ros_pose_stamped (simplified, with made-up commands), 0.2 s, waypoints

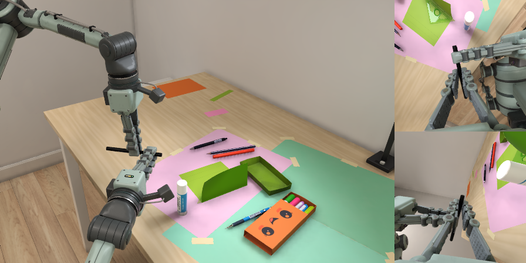R 425 366 132, 2 100 0, 0 0 -100, 9. L 384 376 147, 6 0 -100, 0 -100 0, 9. Camera 631 -272 589, -13 85 -51, 99 15 1
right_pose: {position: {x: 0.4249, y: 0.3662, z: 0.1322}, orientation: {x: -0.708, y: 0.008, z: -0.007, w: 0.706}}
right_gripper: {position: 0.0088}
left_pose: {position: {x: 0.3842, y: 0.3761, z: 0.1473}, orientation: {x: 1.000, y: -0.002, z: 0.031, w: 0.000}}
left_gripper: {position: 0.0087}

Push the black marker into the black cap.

right_pose: {position: {x: 0.4129, y: 0.3685, z: 0.1345}, orientation: {x: -0.708, y: -0.001, z: -0.001, w: 0.707}}
right_gripper: {position: 0.0003}
left_pose: {position: {x: 0.3907, y: 0.3761, z: 0.1482}, orientation: {x: 0.999, y: 0.000, z: 0.044, w: 0.001}}
left_gripper: {position: 0.0001}
